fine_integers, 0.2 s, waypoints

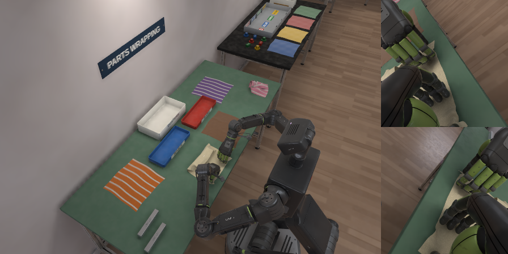R 391 -100 18, 0 -2 -100, 0 100 -2, 42, tips 15 18 124, 21 75 125, 4 75 125, -13 76 122, -28 77 109. L 395 69 18, -1 1 -100, 0 100 1, 42, tips 15 -19 125, 21 -75 125, 5 -75 125, -13 -75 122, -27 -78 109. Base. Camera 30 890 1407, 37 -58 -73, -85 -53 -1
39125,-9990,1805,53,-31405,254,4187,1502,1843,12403,2058,7514,12502,376,7546,12546,-1283,7559,12152,-2776,7748,10891,39481,6885,1831,-18,-31357,-182,4176,1530,-1854,12460,2099,-7516,12531,452,-7543,12526,-1271,-7538,12159,-2747,-7799,10919,0,0,0

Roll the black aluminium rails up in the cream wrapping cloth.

39114,-10003,1708,47,-31407,252,4202,1498,1853,12404,2123,7571,12579,374,7551,12542,-1281,7563,12149,-2770,7759,10889,39474,6893,1825,-17,-31353,-183,4194,1524,-1864,12460,2074,-7586,12553,455,-7548,12522,-1274,-7542,12156,-2753,-7813,10918,12,20,2
